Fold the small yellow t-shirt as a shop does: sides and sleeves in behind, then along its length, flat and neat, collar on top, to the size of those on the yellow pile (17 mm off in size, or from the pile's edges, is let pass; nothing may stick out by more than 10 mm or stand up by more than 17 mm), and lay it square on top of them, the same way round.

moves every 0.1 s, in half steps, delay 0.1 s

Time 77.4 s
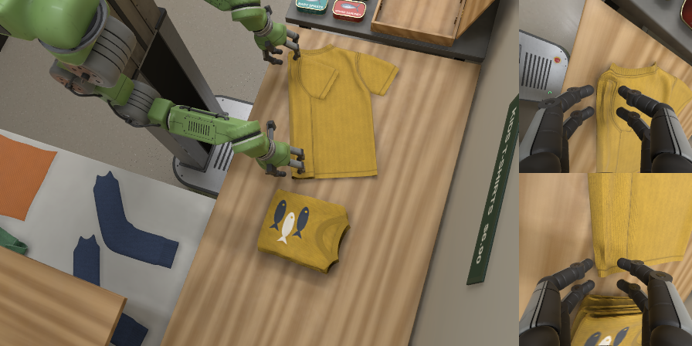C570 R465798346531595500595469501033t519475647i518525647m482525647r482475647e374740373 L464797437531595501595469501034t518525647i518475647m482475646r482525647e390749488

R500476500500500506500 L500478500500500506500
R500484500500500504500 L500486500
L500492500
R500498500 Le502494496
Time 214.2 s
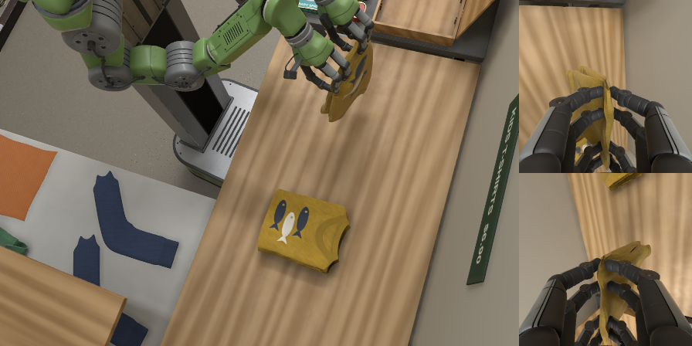C570 R500738376547584472426554541001t520489645i518506642m482509643r482489645e408730390 L514738401547584473574446459003t518511644i518491643m482493643r482513645e447741453

R519486479498480496500 L502488490498478496500
R519490481498482496500 L502490490498480496500
R515492484500482496500 L500490490498484496500
R512492488500486496500 L500492494500486496500
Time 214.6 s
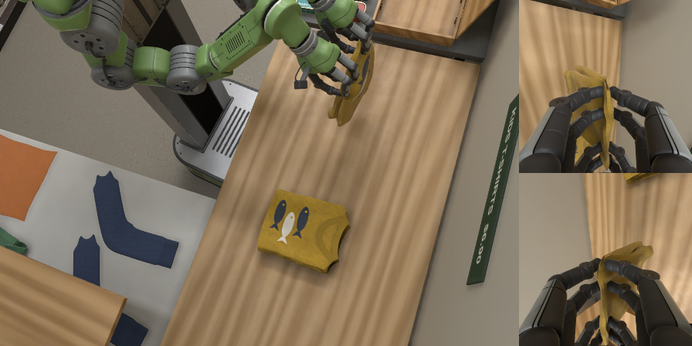C570 R505736372552583479423556529001t520489645i518506642m482509643r482489645e410730387 L515736399553582479577443471003t518511644i518491643m482493643r482513645e447740450

R508494492500490498500 L500494496500490498500
R504496498
hold
hold
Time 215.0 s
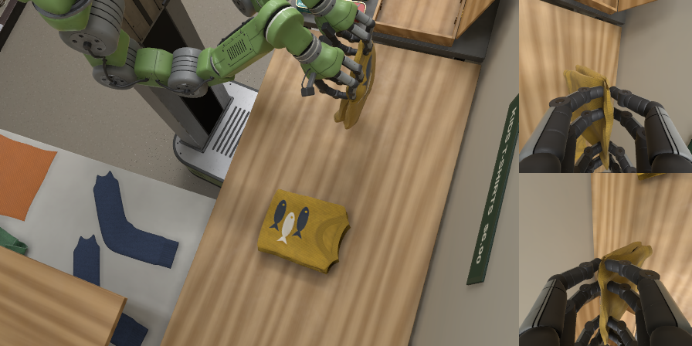C570 R507735370554582483422557524001t520489645i518506642m482509643r482489645e411730386 L515735398555582482578443476003t518511644i518491643m482493643r482513645e447740449

hold
hold
L498498500500498500500
hold
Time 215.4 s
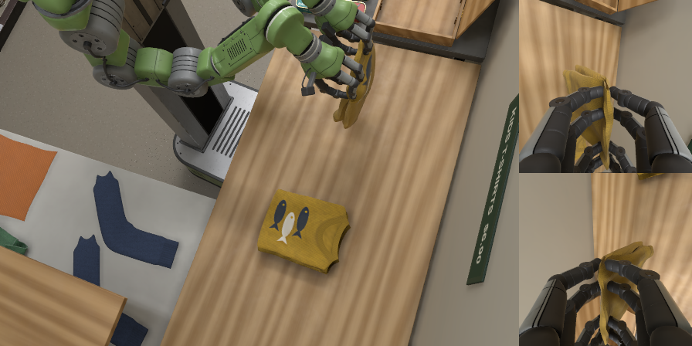C570 R507735370555582483422557524001t520489645i518506642m482509643r482489645e411730386 L515735398555582482578443476003t518511644i518491643m482493643r482513645e447740449

hold
hold
hold
hold
R510498494 L508500496
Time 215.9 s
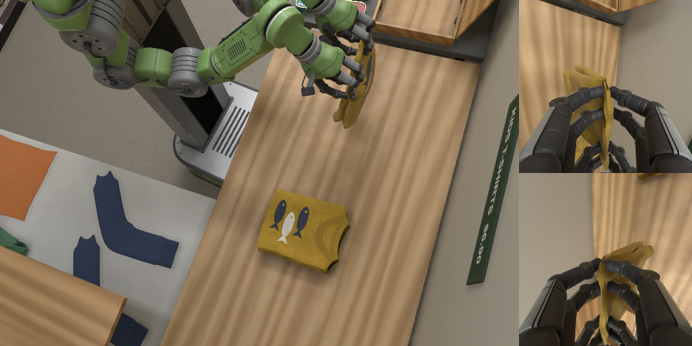C570 R507735370555582483422557524001t520489645i518506642m482509643r482489645e411730386 L515735398555582483578443476003t518511644i518491643m482493643r482513645e447740448

R522500485e526502493 L522500487e508496494
R535502477 L537502477
R547506470 L549506470
R553512466 L553510466
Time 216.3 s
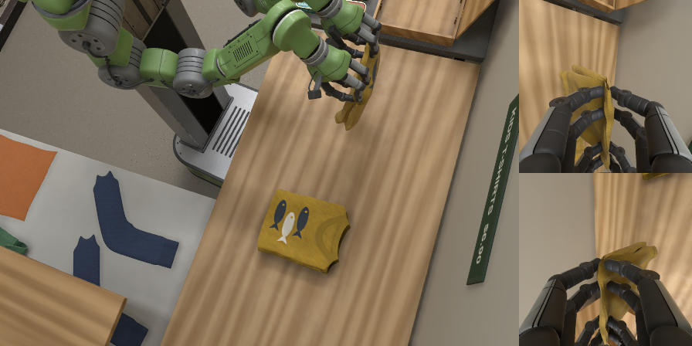C570 R513735367554582483422557525001t520489645i518506642m482509643r482489645e418729384 L521735394555582483578443476003t518511644i518491643m482493643r482513645e451737445

R553516462 L553516464498502498500
R547520464 L549520464
R543522467498502498500 L545522467
R539524467 L541524467
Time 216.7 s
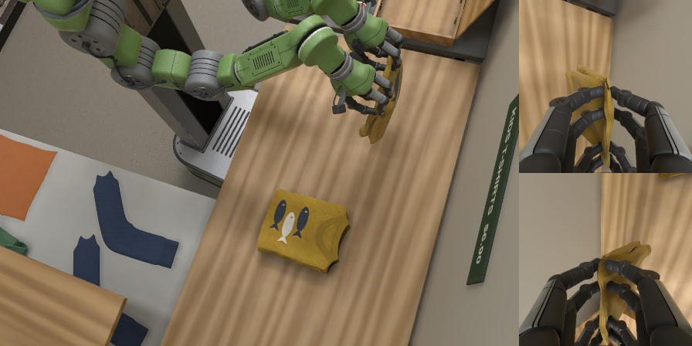C570 R524740359554582483421557525001t520489645i518506642m482509643r482489645e425726381 L533740386554582482578443475003t518511644i518491643m482493643r482513645e457736440

R535528467 L537528467500502500500
R533536465500502498500 L535536467
R529546465 L533544465498502498500
R523554469500502498500 L527552467498502498500
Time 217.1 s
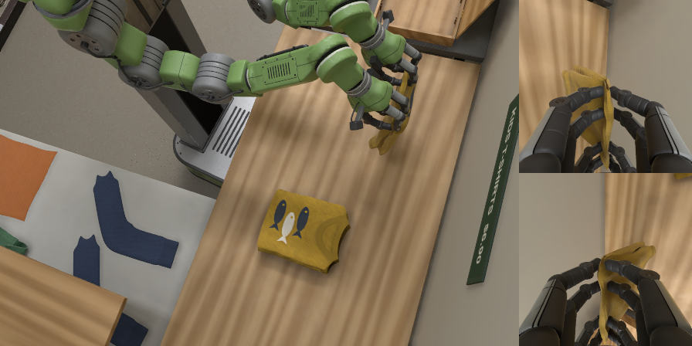C570 R533747351554582482422557526001t520489645i518506642m482509643r482489645e430726377 L542747379554582482578443474003t518511644i518491643m482493643r482513645e461734437

R513556476 L517556475
R492550490 L494552492
R468544507 L468544507
R451536520 L449538520
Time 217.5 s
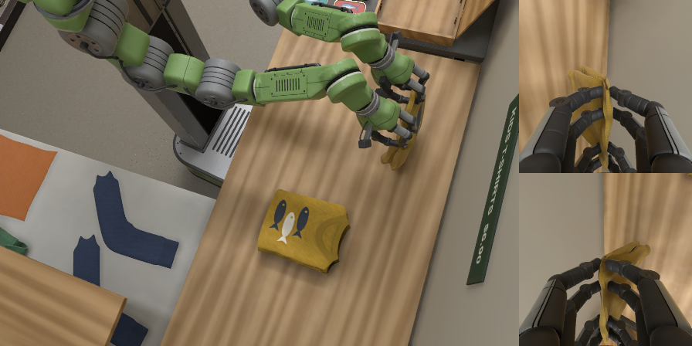C570 R533760347554582481422557527001t520489645i518506642m482509643r482489645e427731377 L543760375554582481578443474003t518511644i518491643m482493643r482513645e459738438

R441534524 L439534524
R439534522500500502500 L439534522500500500500
R443534520 L445534520500500502500
R445534520500500504500 L447534520500500504500
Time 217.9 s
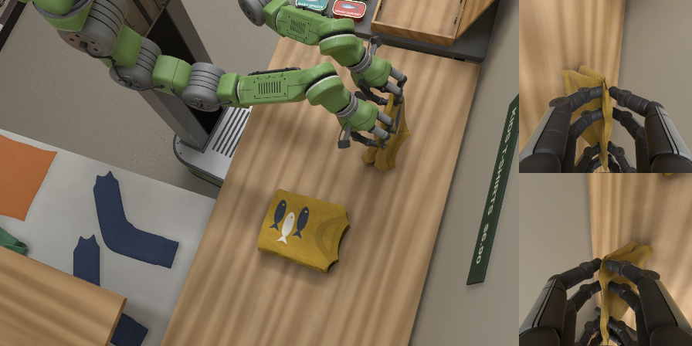C570 R522766352554582481422557527001t520489645i518506642m482509643r482489645e415738380 L531766379554582481577442473003t518511644i518491643m482493643r482513645e450745445

R445534520 L445534522
R443530522500500502500 L441530522502500502500
R441526522500500502500 L439526522502500502500
R441526522 L441526522
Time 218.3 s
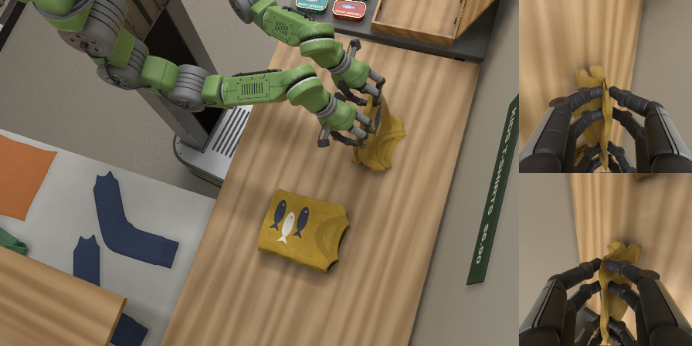C570 R510773356553583481422556527001t520489645i518506642m482509643r482489645e403743383 L519773383553583481578444473003t518511644i518491643m482493643r482513645e441750452

R443530522502500504500 L443530522500500504500
R445534520 L445534520
R447536520502500504500 L449536520500498504500
R447540520 L449538520502498504500
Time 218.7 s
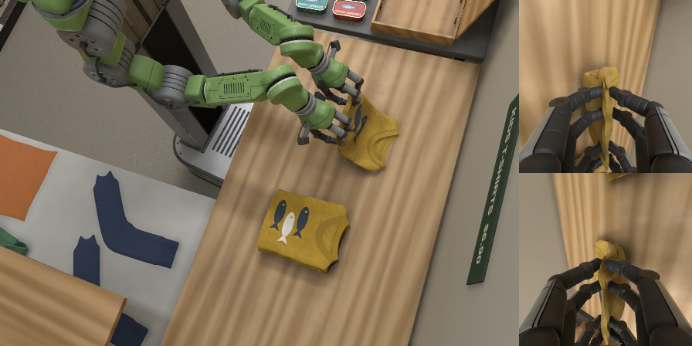C570 R497780360551584482421554528001t520489645i518506642m482509643r482489645e391747386 L507780387551584481579446472003t518511644i518491643m482493643r482513645e434754460

R449540520500500504500 L447540520502500504500
R449542518500498506500 L447542518502500506500
R449540518502498506500 L449542518502500506500
R449542520502500508500 L451542518502500506500
